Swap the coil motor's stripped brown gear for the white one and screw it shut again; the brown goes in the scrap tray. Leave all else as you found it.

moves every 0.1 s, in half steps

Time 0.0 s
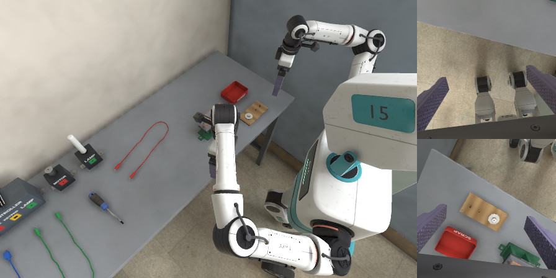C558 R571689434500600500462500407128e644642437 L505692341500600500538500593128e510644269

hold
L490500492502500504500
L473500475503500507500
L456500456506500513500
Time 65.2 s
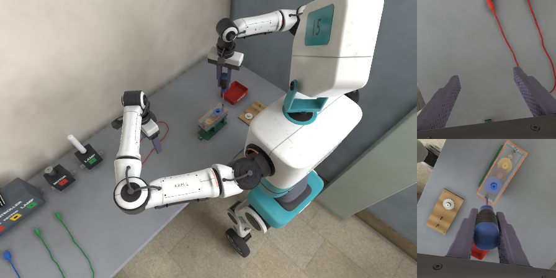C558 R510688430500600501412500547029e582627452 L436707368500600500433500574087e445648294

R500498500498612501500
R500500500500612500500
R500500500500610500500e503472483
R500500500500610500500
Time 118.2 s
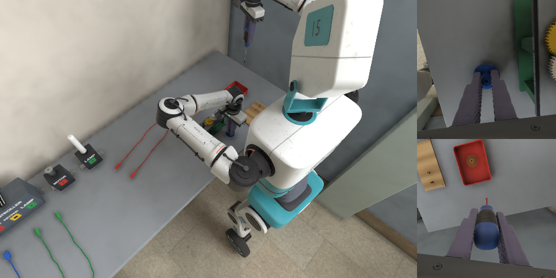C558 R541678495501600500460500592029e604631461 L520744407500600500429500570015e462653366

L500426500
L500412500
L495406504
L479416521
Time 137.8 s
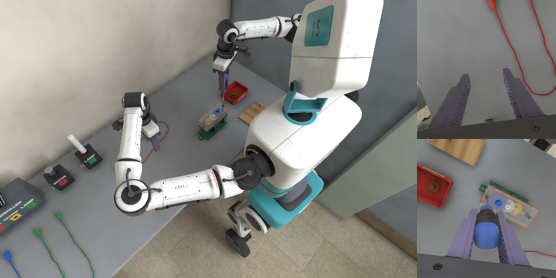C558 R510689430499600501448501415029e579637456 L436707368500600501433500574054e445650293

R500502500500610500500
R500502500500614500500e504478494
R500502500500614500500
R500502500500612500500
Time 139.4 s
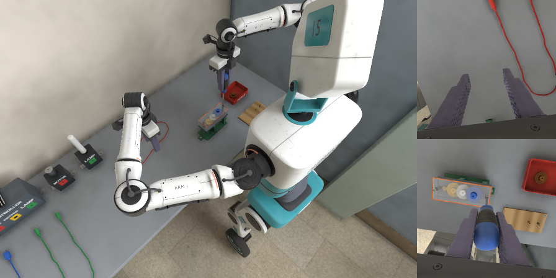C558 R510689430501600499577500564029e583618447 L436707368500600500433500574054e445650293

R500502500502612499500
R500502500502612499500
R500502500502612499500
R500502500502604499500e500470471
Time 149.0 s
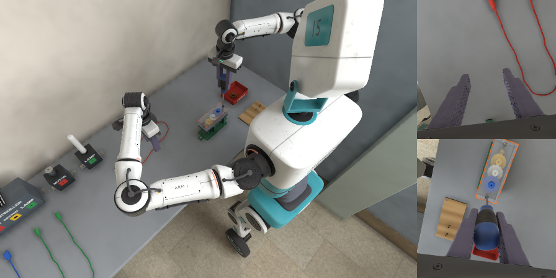C558 R510690430501600501424501565029e580631454 L436707368500600500433500574054e445650293

R500502500500612500500
R500502500500612500500
R500502500502612499500
R500502500502614499500
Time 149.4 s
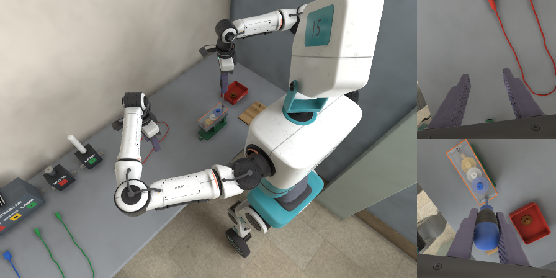C558 R510690430501600499500501600029e581626452 L436707368500600500433500574054e445650293

R500502500500614500500e508474488
R500502500500612500500
R500502500502612499500
R500502500502612499500
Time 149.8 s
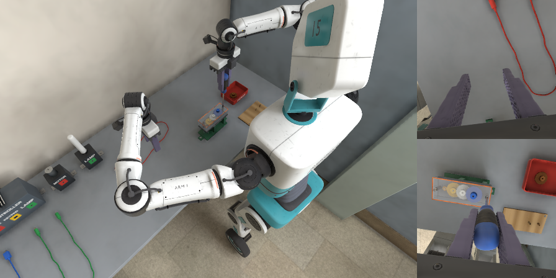C558 R510690430500600499576500564029e583621449 L436707368500600500433500574054e445650293

R500502500500612500500
R500502500500612500500e505468478
R500502500500614500500
R498502501502606499500
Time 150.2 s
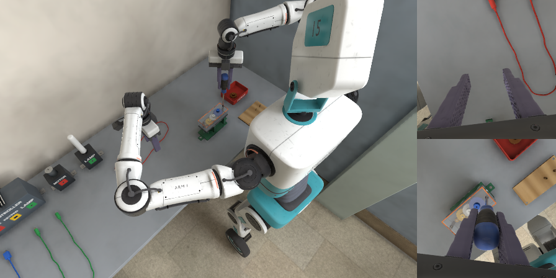C558 R510690430499600498600501494029e585614445 L436707368500600500433500574054e445650293

R498502501501564497500
hold
R501502502500502500500
hold
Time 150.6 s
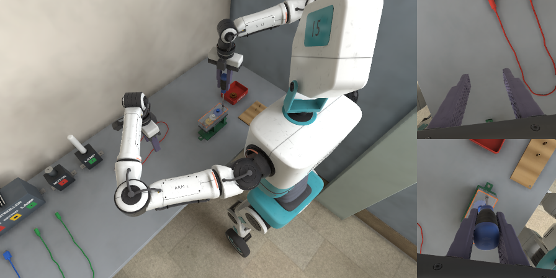C558 R510690430499600499590500456029e584612443 L436707368500600500433500574054e445650293

R500500500
R500494500500492500500
R500488500500478500500
R500490500500442500500
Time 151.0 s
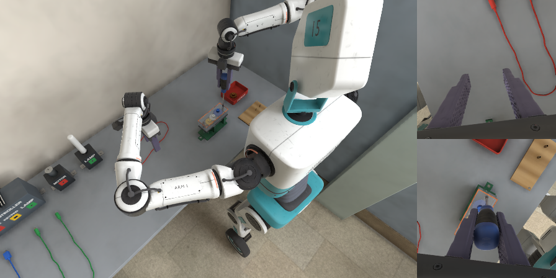C558 R510689430499600499593500462029e584612443 L436707368500600500433500574054e445650293

R500496500500406500500
R501498502500390500500
R500498500498388501500
R500500500498390501500e493522514
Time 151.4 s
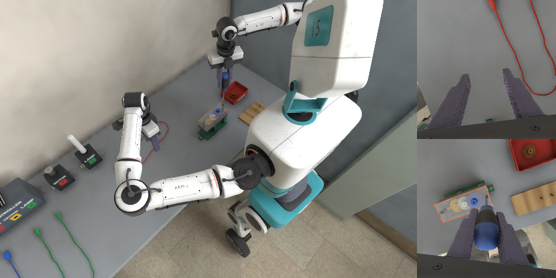C558 R510688430500600498592500539029e583619448 L436707368500600500433500574054e445650293

R500500500500390500500
R500500500501390502500
R500500500500390500500
R500500500500388500500
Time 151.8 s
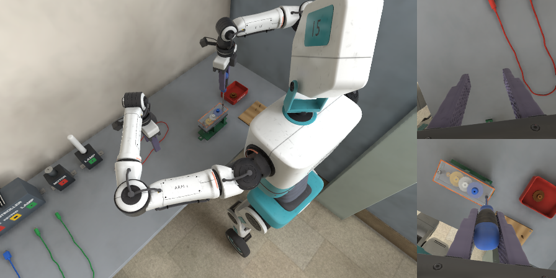C558 R510688430501600499541500591029e582624450 L436707368500600500433500574054e445650293

R498500501500388500500
R500500500500390500500e494518507
R500500500500390500500
R500500500500388500500
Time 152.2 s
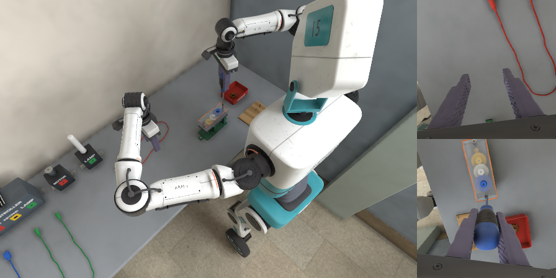C558 R510688430501600501449500586029e581629452 L436707368500600500433500574054e445650293

R502500499499388498500
R499500498499390498500
R499500498500390500500e498514505
R500500500500388500500
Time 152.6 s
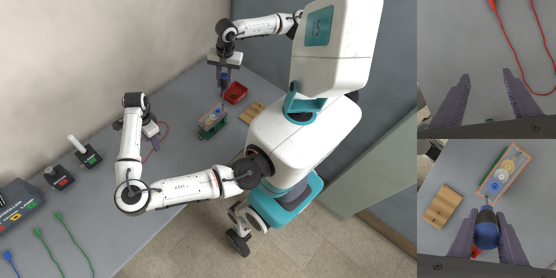C558 R510688430501600502402500518029e580633454 L436707368500600500433500574054e445650293

R501500502500388500500
R500498500500390500500
R500500500499390498500
R500500500499388498500e497512503
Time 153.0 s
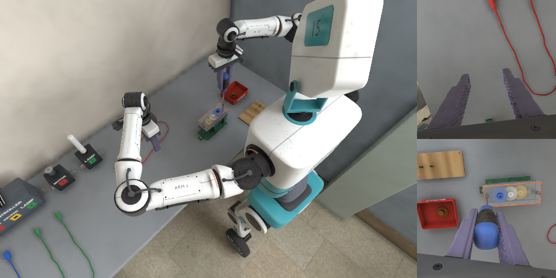C558 R510688430500600501422501437029e579637455 L436707368500600500433500574054e445650293

R500502500500396500500e507494501
R500506500501436502500e509488500
R500512500500486500500
R500510500500546500500
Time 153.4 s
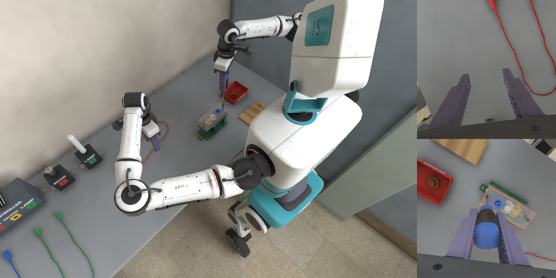C558 R510689430499600501460500408029e580637456 L436707368500600500433500574054e445650293

R500504500500592500500
R500502500500610500500e503478492
R500502500500614500500
R500502500500612500500
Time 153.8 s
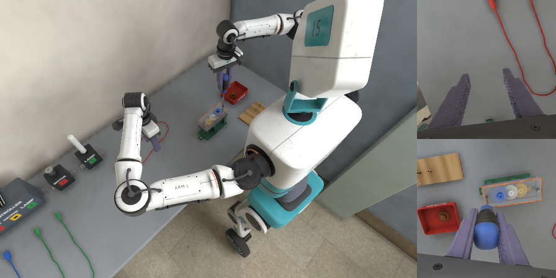C558 R510690430500600501407500463029e580633454 L436708368500600500433500574054e445650293

R500502500500612500500
R500502500500612500500
R500502500500612500500e502476490
R500502500500614500500
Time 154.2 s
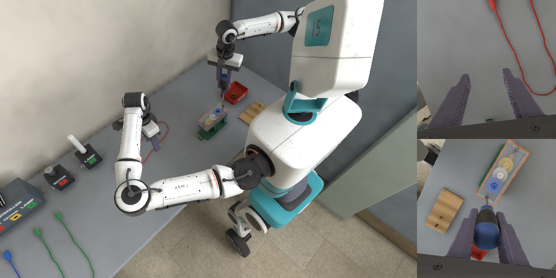C558 R510690430501600501411501546029e581629453 L436707368500600501433500574054e445650293

R500502500502614499500
R500502500502612499500
R500502500500612500500
R500502500500612500500
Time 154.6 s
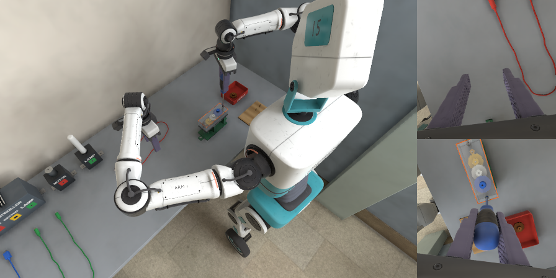C558 R510690430501600500478501598029e582624451 L436707368500600500433500574054e445650293

R500502500500612500500
R500502500502614499500
R500502500502614499500
R500502500500612500500
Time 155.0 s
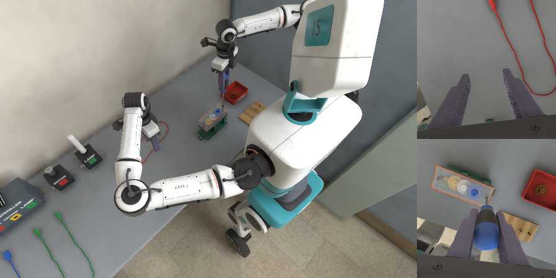C558 R510690430501600499561500579029e583620448 L436707368500600500433500574054e445650293

R500502500500612500500e505472482
R500502500500612500500
R500502500502612499500
R500502500502612499500
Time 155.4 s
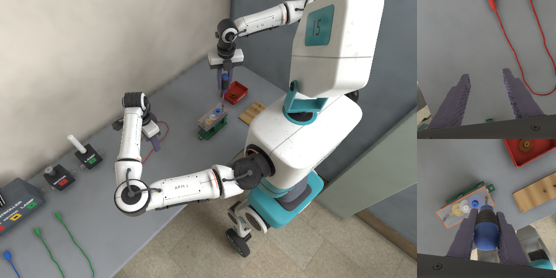C558 R510690430499600499600501505029e584614444 L436707368500600500433500574054e445650293

R498502501500606500500e500470471
R498502501500566500500
hold
R500502500
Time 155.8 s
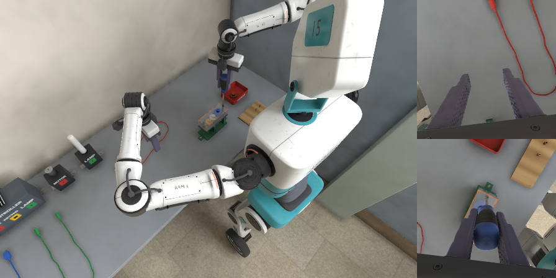C558 R510690430499600499590500456029e584609440 L436707368500600500433500574054e445650293

R501502502500500500500
hold
R500500500500498500500
R500494500500490500500
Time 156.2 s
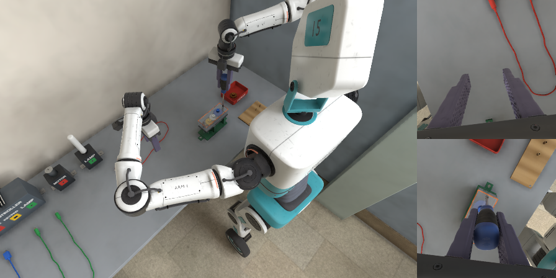C558 R510690430499600499589501455029e584609440 L436707368500600501433500574054e445650293

R500488500500476500500
R500490500500442500500
R500496500500406500500
R499498503500392500500
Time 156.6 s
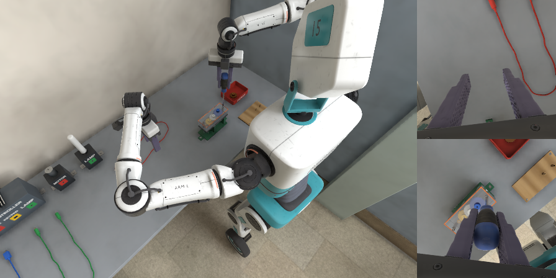C558 R510688430500600499600500498029e584612443 L436707368500600501433500574054e445650293

R498498501500390500500
R500500500500390500500
R500500500500390500500e493524514
R500500500500388500500
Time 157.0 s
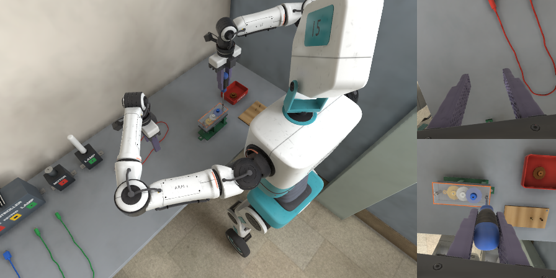C558 R510688430501600499568500573029e583619448 L436707368500600500433500574054e445650293

R500500500500388500500
R500500500500390500500
R500500500498390501500e494520511
R500500500499388498500
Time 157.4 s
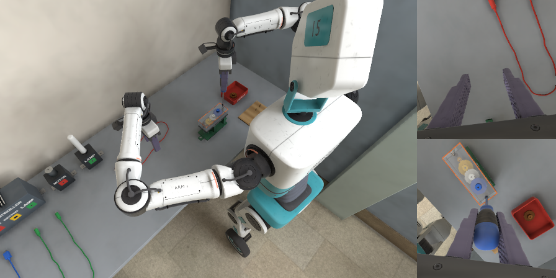C558 R510688430501600500489500599029e582624451 L436707368500600501433500574054e445650293

R502500499500388500500
R499500498500390500500
R500500500500390500500
R500500500500388500500e496516506
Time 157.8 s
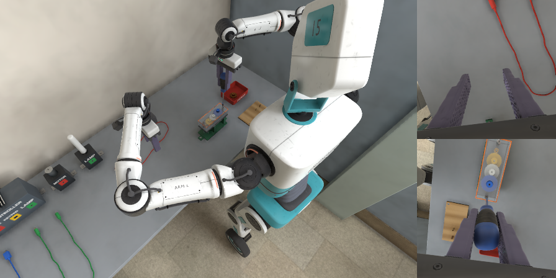C558 R510688430501600501418500557029e580629453 L436707368500600500433500574054e445650293

R500500500500388500500
R500500500500390500500
R500500500499390498500
R500500500499390498500
